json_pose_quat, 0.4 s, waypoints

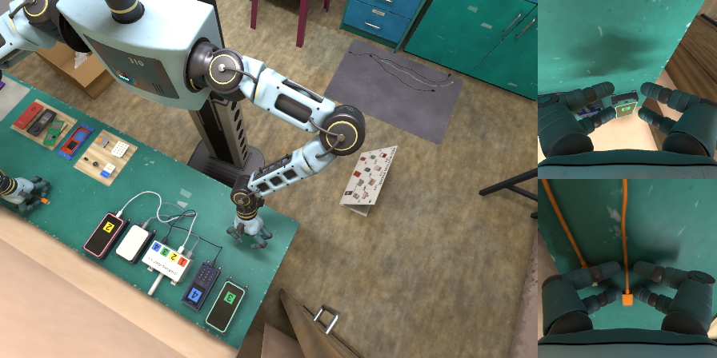R 497 -404 791, 0 -1 -100, -100 8 0, 13, tips 19 -15 108, 19 14 108, -19 14 108, -19 -15 108. L 360 383 868, 49 23 -84, 2 96 27, 28, tips 19 22 109, 19 -22 109, -19 -22 109, -19 22 109. Base. Camera 424 477 1774, -30 -13 -95, -38 93 -1
{"right": {"position": [0.497, -0.404, 0.791], "rotation": [0.001, 0.678, -0.735, 0.004], "gripper": 0.013, "thumb": [0.019, -0.015, 0.108], "index": [0.019, 0.014, 0.108], "middle": [-0.019, 0.014, 0.108], "ring": [-0.019, -0.015, 0.108]}, "left": {"position": [0.360, 0.383, 0.868], "rotation": [0.249, 0.045, 0.959, 0.131], "gripper": 0.028, "thumb": [0.019, 0.022, 0.109], "index": [0.019, -0.022, 0.109], "middle": [-0.019, -0.022, 0.109], "ring": [-0.019, 0.022, 0.109]}, "base": [0.000, 0.000, 0.000]}

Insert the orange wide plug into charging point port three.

{"right": {"position": [0.496, -0.403, 0.787], "rotation": [0.002, 0.679, -0.734, 0.003], "gripper": 0.004, "thumb": [0.019, -0.009, 0.109], "index": [0.019, 0.009, 0.109], "middle": [-0.019, 0.012, 0.109], "ring": [-0.019, -0.013, 0.109]}, "left": {"position": [0.361, 0.383, 0.868], "rotation": [0.249, 0.045, 0.959, 0.132]}}
